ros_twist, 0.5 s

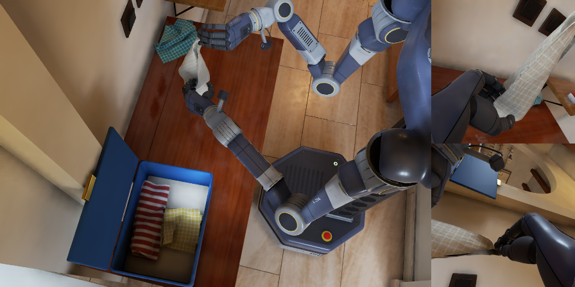R 574 -99 340, 97 12 -20, -5 95 30, 0, tips 14 46 125, 23 52 126, 2 47 126, -12 47 122, -28 49 110. L 574 -70 140, 6 -90 -44, -100 -7 1, 35, tips 15 -22 124, 21 -72 125, 4 -72 125, -13 -72 122, -28 -73 109. Base. Camera 401 558 1233, 7 -37 -93, -97 -23 2

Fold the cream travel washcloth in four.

right_twist: {linear: {x: 0.000, y: 0.000, z: 0.000}, angular: {x: 0.00, y: 0.00, z: 0.00}}
right_gripper: {position: 0.000}
right_thumb: {thumb_x: 0.000, thumb_y: 0.000, thumb_z: 0.000}
right_index: {index_x: 0.000, index_y: 0.000, index_z: 0.000}
right_middle: {middle_x: 0.000, middle_y: 0.000, middle_z: 0.000}
right_ring: {ring_x: 0.000, ring_y: 0.000, ring_z: 0.000}
right_little: {little_x: 0.000, little_y: 0.000, little_z: 0.000}
left_twist: {linear: {x: 0.003, y: 0.003, z: 0.005}, angular: {x: 0.00, y: 0.00, z: 0.00}}
left_gripper: {position: 0.022}
left_thumb: {thumb_x: 0.000, thumb_y: -0.006, thumb_z: 0.000}
left_index: {index_x: 0.000, index_y: 0.010, index_z: 0.000}
left_middle: {middle_x: 0.000, middle_y: 0.013, middle_z: 0.000}
left_ring: {ring_x: 0.000, ring_y: 0.017, ring_z: 0.000}
left_little: {little_x: 0.002, little_y: 0.014, little_z: 0.000}
cmd_vel: {linear: {x: 0.000, y: 0.000}, angular: {z: 0.000}}
